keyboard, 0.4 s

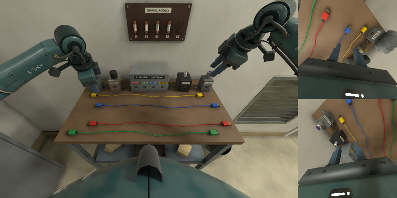R 265 249 412, -19 92 34, -31 28 -91, 40. L -233 314 385, -9 96 25, -37 -26 89, 41. Base. Head 0 46. Camera 475, 0 72 70, 100 0 0

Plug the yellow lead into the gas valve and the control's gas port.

R> d6 f55 w20 k7 q5 l11 L> a6 f27 w21 k4 e5 j14
